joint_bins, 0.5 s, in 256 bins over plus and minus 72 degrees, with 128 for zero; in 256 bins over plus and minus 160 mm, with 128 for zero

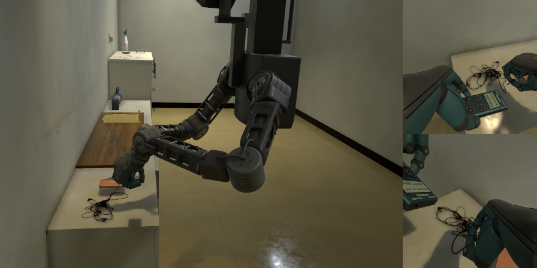R joints 28 16 -51 96 12 -67 39, 536 7 95, 1 9 -100, 96 28 3, 0, tips 18 38 106, 19 54 108, 6 45 63, -10 43 56. L joints 33 51 -47 111 58 -65 60, 490 155 165, -28 -46 -84, -94 -2 33, 25, tips 14 -20 124, 14 -74 125, 6 -45 62, -10 -43 56. Torso joints 56. Base. Camera 452 1412 715, -15 -95 -28, -99 15 4

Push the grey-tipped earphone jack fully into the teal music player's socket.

116 125 131 147 105 105 160 0 128 128 128 128 128 128 128 128 128 128 128 128 128 128 128 128 128 128 128 27 127 128 128 128 128 128 128 128 128 128 128 128 128 128 128 128
